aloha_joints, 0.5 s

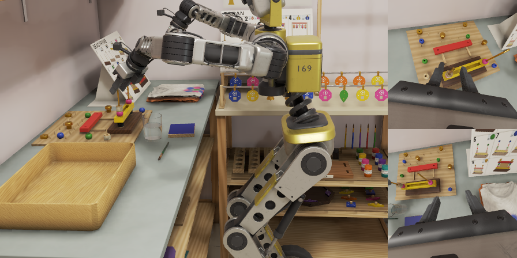R joints 94 65 -70 124 -103 86 50, 460 -238 236, 59 8 -81, 14 -99 0, 61. L joints 106 34 -104 102 -110 50 50, 559 52 167, 60 -33 -73, -49 -87 0, 38. Torso joints 314. Base. Camera 89 1804 591, 12 -94 -31, -99 -11 -4
[1.851, 0.596, -1.823, 1.782, -1.922, 0.869, 0.878, 0.35, 1.646, 1.133, -1.215, 2.156, -1.797, 1.501, 0.869, 0.56, 0.314, 0.000, 0.000, 0.000]

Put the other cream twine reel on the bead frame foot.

[1.841, 0.741, -1.794, 1.689, -1.665, 0.808, 0.426, 0.35, 1.645, 1.135, -1.215, 2.156, -1.797, 1.500, 0.868, 0.56, 0.315, 0.000, 0.000, 0.000]
